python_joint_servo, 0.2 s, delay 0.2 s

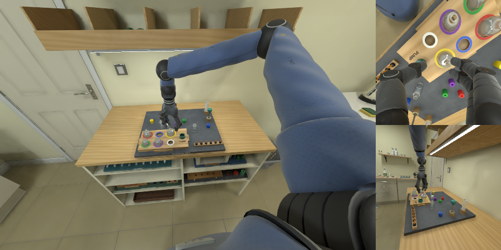R joints 110 33 -114 108 -72 11 131, 741 -143 128, 1 1 -100, 84 54 1, 53, tips 0 -39 176, 15 37 178, -15 37 178. Torso joints 710. Base. Head -20 41. Camera 136 -34 674, 70 -26 -66, -34 -94 0
arm.servo_j([1.913, 0.572, -1.991, 1.880, -1.251, 0.194, 2.286])
arm.gripper.move(0.053)
arm.move_thumb(0.000, -0.039, 0.176)
arm.move_index(0.015, 0.037, 0.178)
arm.move_middle(-0.015, 0.037, 0.178)
torso.move(0.710)
base.move(0.000, 0.000, 0.000)
head.move(-0.352, 0.718)

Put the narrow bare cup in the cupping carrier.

arm.servo_j([1.931, 0.703, -2.032, 1.876, -1.268, 0.179, 2.283])
arm.move_thumb(0.000, -0.038, 0.176)
